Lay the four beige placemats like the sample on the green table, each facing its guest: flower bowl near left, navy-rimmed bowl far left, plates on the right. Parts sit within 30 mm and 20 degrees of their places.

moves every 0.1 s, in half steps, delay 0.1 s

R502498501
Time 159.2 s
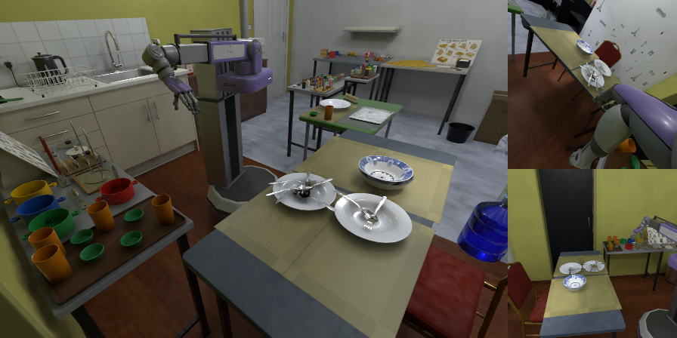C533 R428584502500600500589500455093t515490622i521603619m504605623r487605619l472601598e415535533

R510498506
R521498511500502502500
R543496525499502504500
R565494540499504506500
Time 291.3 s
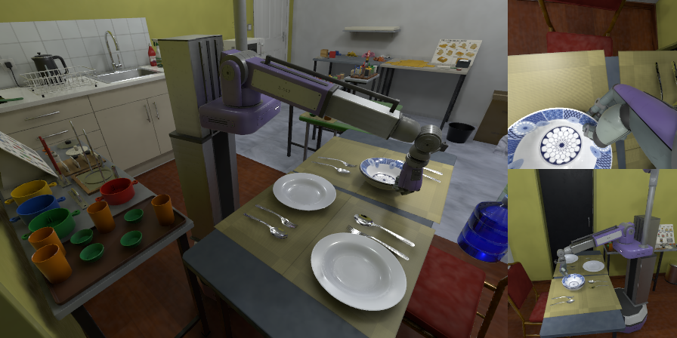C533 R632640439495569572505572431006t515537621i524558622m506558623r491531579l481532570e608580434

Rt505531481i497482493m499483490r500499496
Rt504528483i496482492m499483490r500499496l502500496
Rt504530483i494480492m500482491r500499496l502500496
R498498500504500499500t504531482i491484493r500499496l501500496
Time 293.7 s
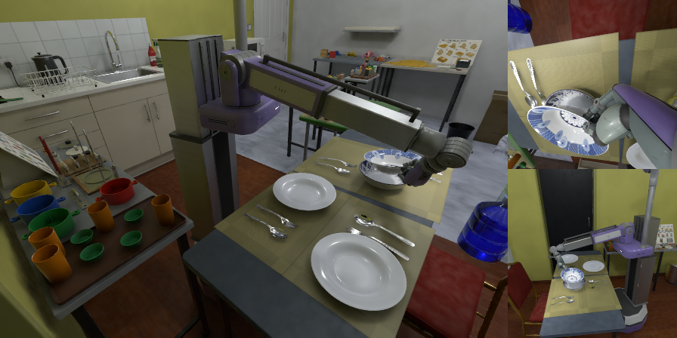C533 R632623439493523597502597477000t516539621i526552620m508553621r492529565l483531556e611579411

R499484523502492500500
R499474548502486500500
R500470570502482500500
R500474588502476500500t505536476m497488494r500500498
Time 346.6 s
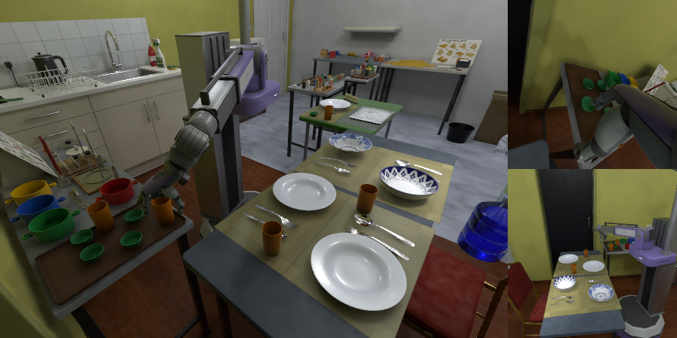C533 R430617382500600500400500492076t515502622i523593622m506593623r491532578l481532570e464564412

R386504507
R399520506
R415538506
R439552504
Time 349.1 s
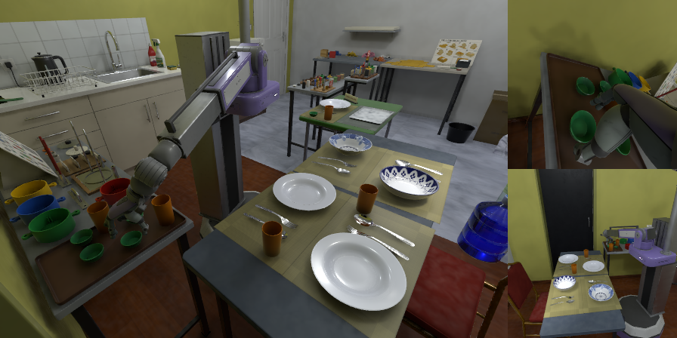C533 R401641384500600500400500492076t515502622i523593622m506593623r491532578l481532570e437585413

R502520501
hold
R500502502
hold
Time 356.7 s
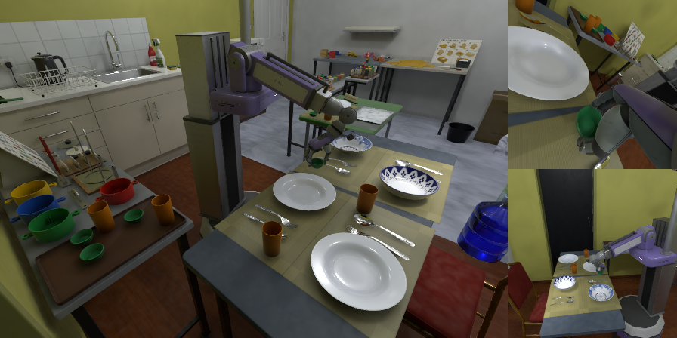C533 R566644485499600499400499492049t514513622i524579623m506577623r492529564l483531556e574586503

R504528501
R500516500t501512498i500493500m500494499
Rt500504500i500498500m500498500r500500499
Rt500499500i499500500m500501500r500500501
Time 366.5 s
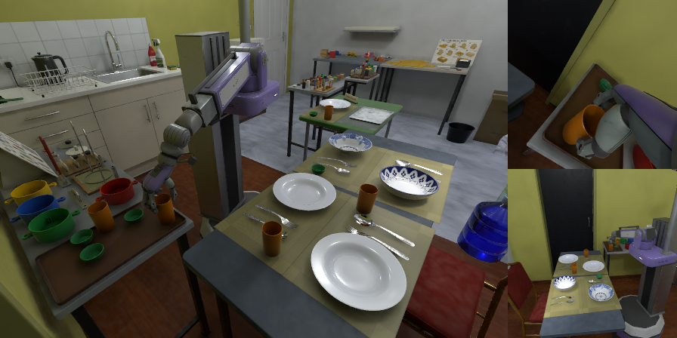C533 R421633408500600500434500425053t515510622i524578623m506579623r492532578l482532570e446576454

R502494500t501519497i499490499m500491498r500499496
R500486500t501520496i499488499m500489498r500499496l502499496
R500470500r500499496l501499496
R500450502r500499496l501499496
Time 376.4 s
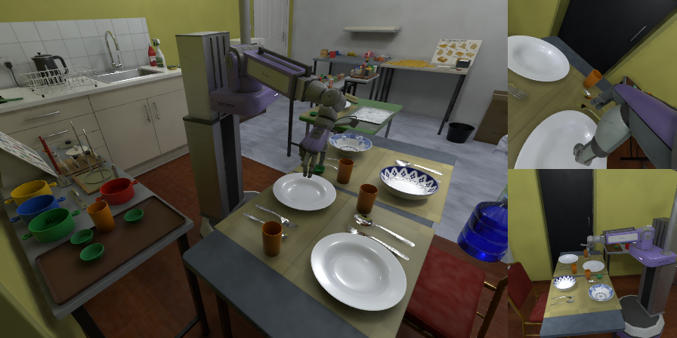C533 R543614426500600500434501424077t515502622i523594622m506594623r492532578l482532570e543560469

R393500437
R390500444
R387500449
R386500455
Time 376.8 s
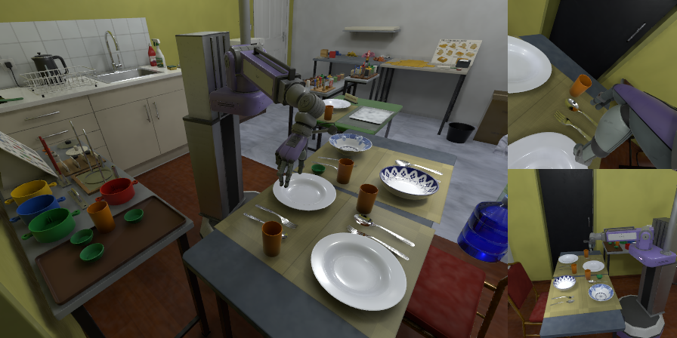C533 R522614415500600500434501424077t515502622i523594622m506594623r492532578l482532570e525560460

R382500460
R381500467
R379500473
R380500479
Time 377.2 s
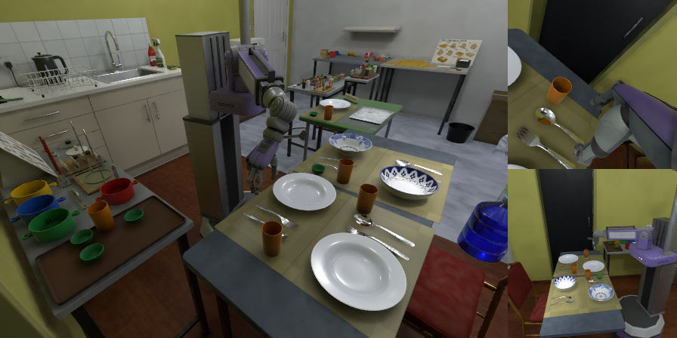C533 R499614407501600500435500424077t515502622i523594622m506594623r492532578l482532570e507560455

R379500486
R376500490
R378500496
R379500502
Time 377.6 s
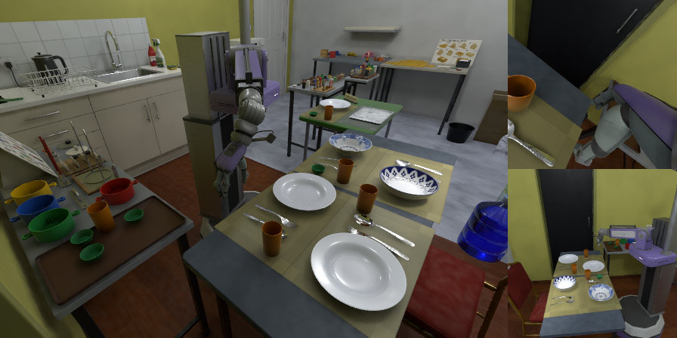C533 R475614405501600500435500424077t515502622i523594622m506594623r492532578l482532570e487560453

R379500508
R378500515
R380500522
R381500526
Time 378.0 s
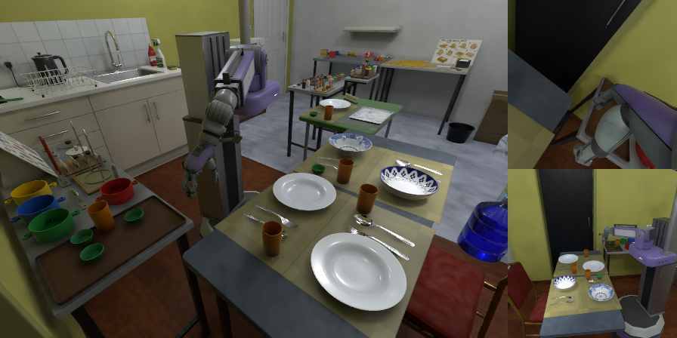C533 R451615407501600500435500424077t515502622i523594622m506594623r492532578l482532570e468560455

R384500530500500502500
R382498530
R384498522
R385498509
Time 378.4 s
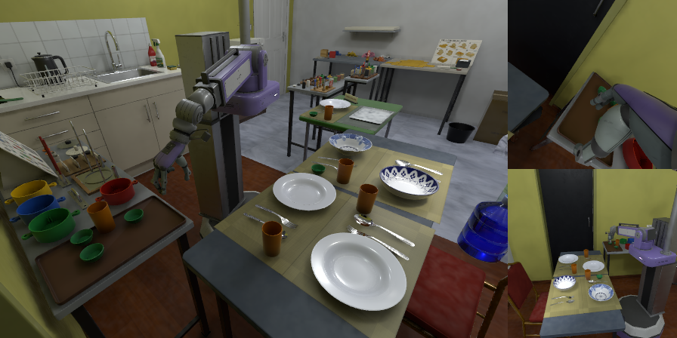C533 R430615412500600500435500424077t515502622i523594622m506594623r492532578l482532570e454561459

R387500490
R384498478
R385498468
R387498465
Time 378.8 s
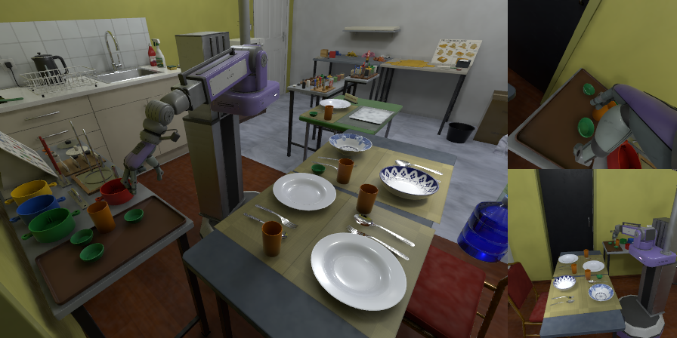C533 R404615411501600500435500424077t515502622i523594622m506594623r492532578l482532570e430561455

R386500463
R389502465
R400508468
R418512474
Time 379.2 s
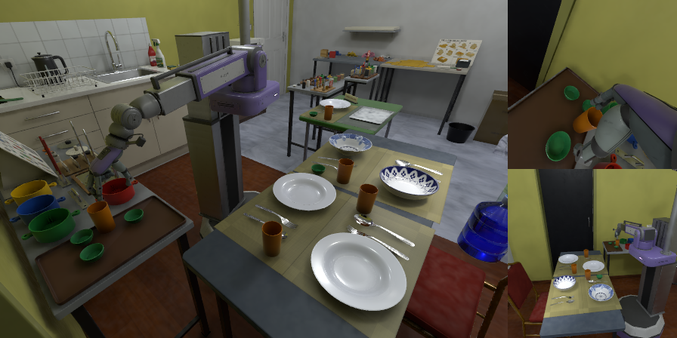C533 R382615404500600500435500424077t515502622i523594622m506594623r492532578l482532570e409562446

R447514484
R469512491
R488506495
R498502499
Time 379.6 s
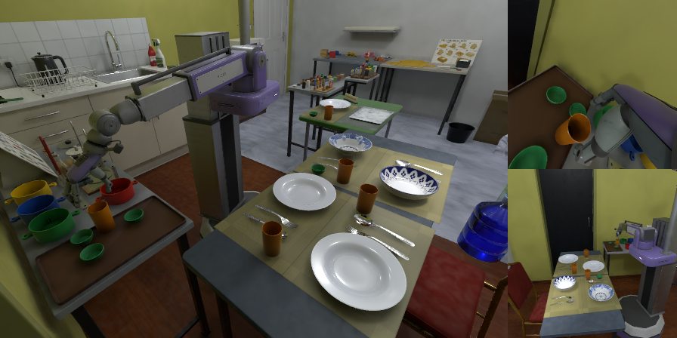C533 R371618401500600500435500424077t515502622i523594622m506594623r492532578l482532570e402564443

R500498500
hold
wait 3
R504498501
R507498502
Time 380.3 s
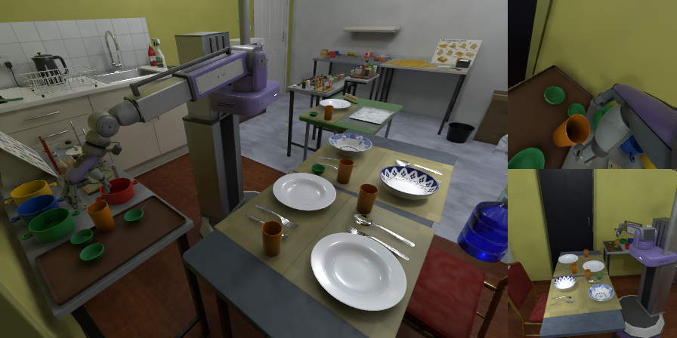C533 R371618401500600500435500424077t515502622i523594622m506594623r492532578l482532570e402565443

hold
hold
hold
R504506501
R504516501
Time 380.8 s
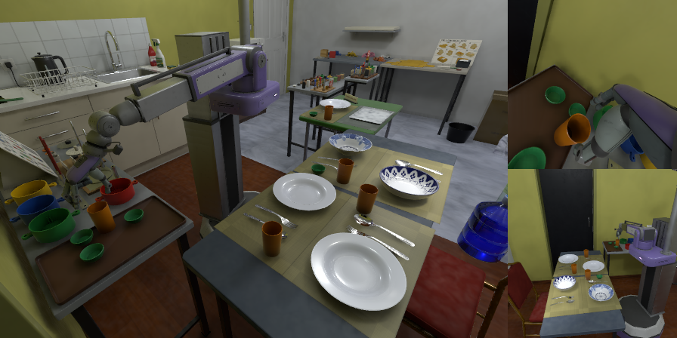C533 R371618401500600500435500424077t515502622i523594622m506594623r492532578l482532570e402565444

R505534503
R505548503
R507554502
R506548501
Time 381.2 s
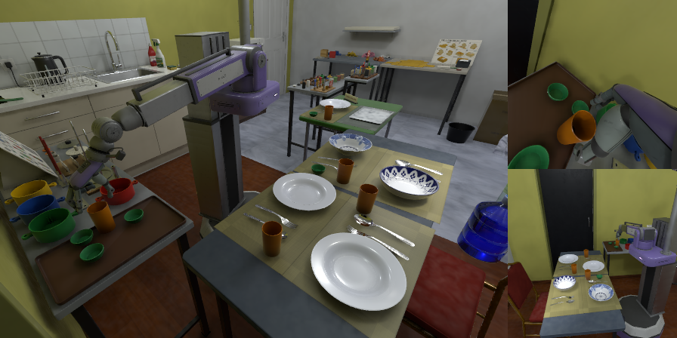C533 R372626401500600500435500424077t515502622i523594622m506594623r492532578l482532570e403572444

R504534501
R502520501
R502508501
hold
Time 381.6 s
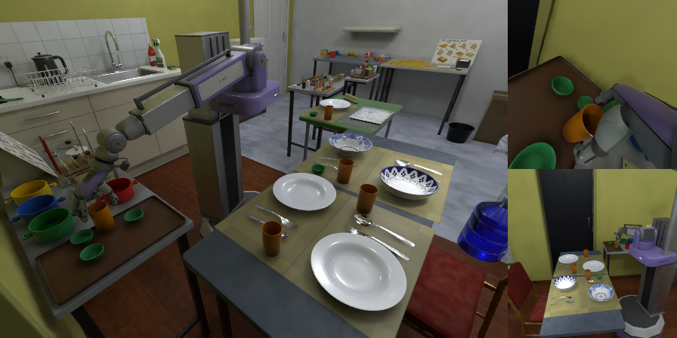C533 R372632401500600500435500424077t515502622i523594622m506594623r492532578l482532570e403577444

hold
Rt500503500i500497501m500497500
Rt500505500i500495501m500496500
Rm500496500
Rt500504500i500495500m500496499
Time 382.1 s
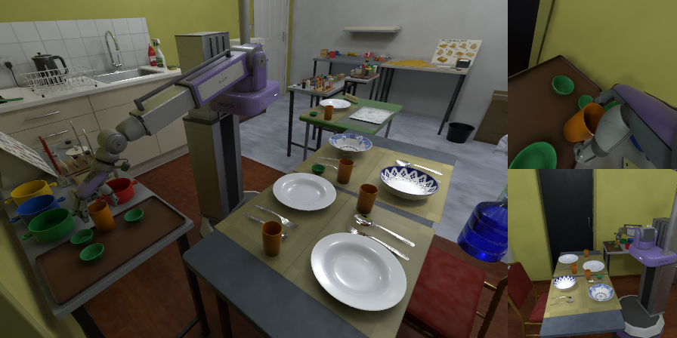C533 R372633401500600500435500424071t515505622i523590623m506591623r492532578l482532570e403577444

Rt500503500m500495500
Rt500503500i500496500m500495500
Ri500494500m500495500
Rt500503500i500493500m500495500
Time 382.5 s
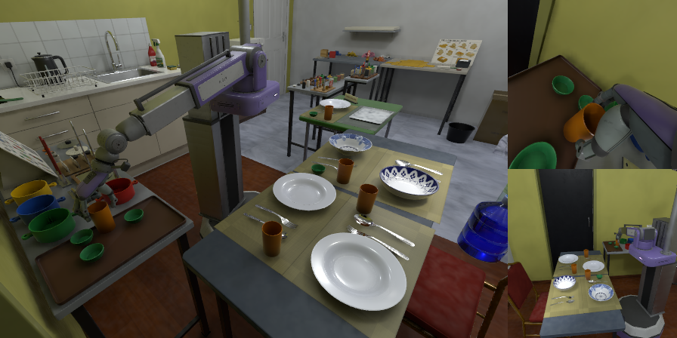C533 R372633401500600500435500424061t515509622i523585623m506585623r492532578l482532570e403577444

Rt500503500i500494500m500495500
Rt500503500i500494500m500495500
Rt500503500i500494500m500495500
Rt500499500i501500500m500495500
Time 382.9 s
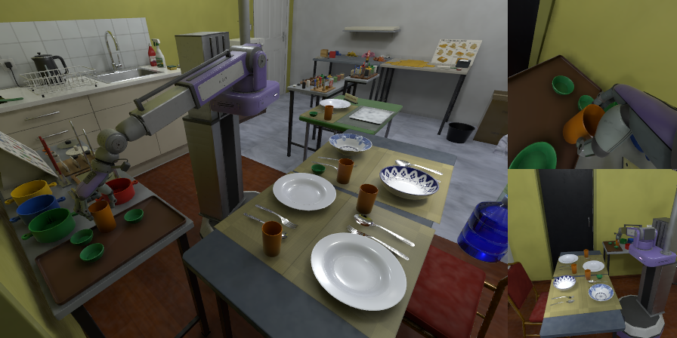C533 R372633401500600500435500424053t515511622i523578623m506579623r492532578l482532570e403577444

Rt500505500i500499500m500498500
Rt500512499i499495500m500496499r500499496l501499498
Rt501520497i499491500m500492498l501499496
Rt501519496i499491499m500491497r500499496l502499496
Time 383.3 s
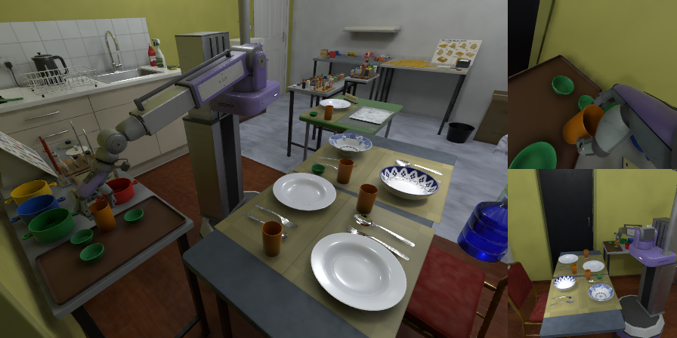C533 R372633401500600500435500424051t515512622i524578623m506579623r492531577l482532569e403577444

R502494501t501521496i499488499m500489497r500499496l502500496
R502486501m500488497r500499496l502500496
R502468500t501520496r500499496l501499496
R502448500r500499496l501499496
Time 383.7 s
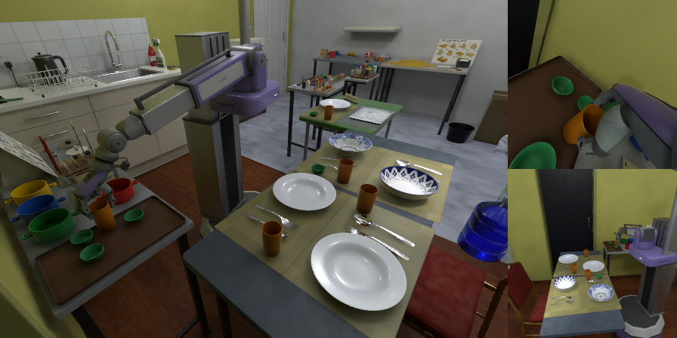C533 R372630401500600500435500424050t515513622i524577623m506578623r492530572l484531563e403575444

R502440501r500499496l500499496
R502448501r500499496
R502466501r500499496l500500498
R502482500m500489498r500500496l501501498
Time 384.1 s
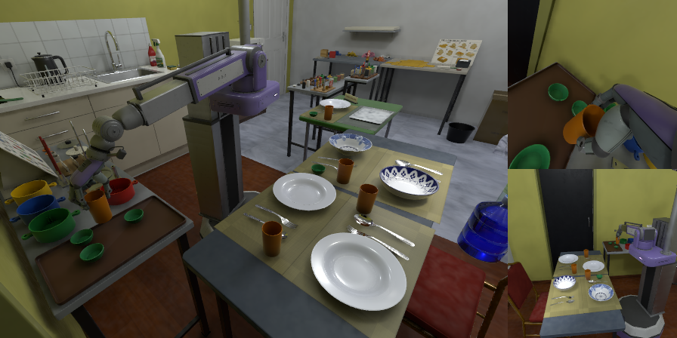C533 R372621401500600500435500424050t515513622i524577623m506578623r492529567l483530559e403567444

hold
hold
Rr499500497
R504496501
R514490507
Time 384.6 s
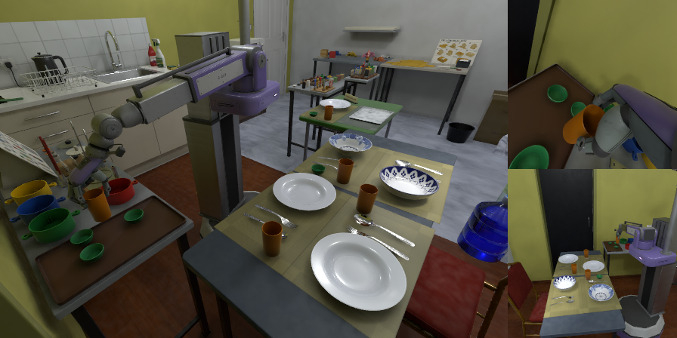C533 R372620401500600500435500424050t515513622i524577623m507578623r492529565l484531557e403566444

R530480513
R557462523500498500500
R584450531
R609448542500496500500
